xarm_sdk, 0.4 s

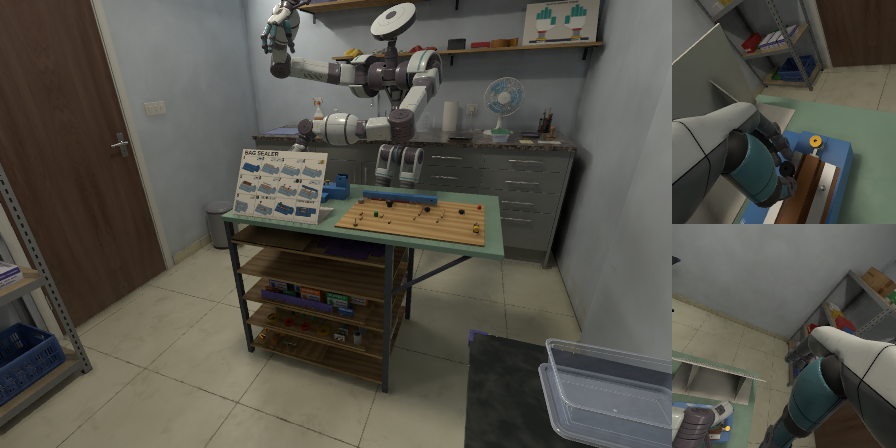R 650 -220 1494, 0 0 -100, 100 0 0, 119, tips 21 -14 152, 30 130 154, 6 130 155. L 700 -171 916, -8 3 -100, -94 33 8, 26, tips 21 -35 153, 34 -81 155, 9 -81 155. Base. Camera 1834 1044 1395, -70 -58 -41, -63 78 -4
right.set_servo_cartesian([649.5, -220.3, 1494.4, -180.0, 0.0, 90.1])
right.set_gripper_position(850)
right.move_thumb(21.3, -13.6, 151.9)
right.move_index(30.0, 129.6, 153.6)
right.move_middle(5.7, 130.3, 154.5)
left.set_servo_cartesian([700.2, -170.8, 915.7, 175.3, -0.1, -109.6])
left.set_gripper_position(185)
left.move_thumb(21.2, -34.5, 153.1)
left.move_index(34.1, -80.6, 154.7)
left.move_middle(9.4, -80.9, 154.6)
base.move(0.0, 0.0, 0.0)

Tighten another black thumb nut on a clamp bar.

right.set_servo_cartesian([649.7, -220.7, 1494.3, -180.0, -0.1, 90.1])
right.move_thumb(21.2, -13.5, 151.9)
left.set_servo_cartesian([700.3, -172.5, 913.8, 174.1, 0.4, -74.0])
left.set_gripper_position(179)
left.move_thumb(21.3, -35.5, 153.2)
left.move_index(34.1, -80.5, 154.7)
left.move_middle(9.4, -81.1, 154.6)
base.move(0.0, 0.1, 0.0)
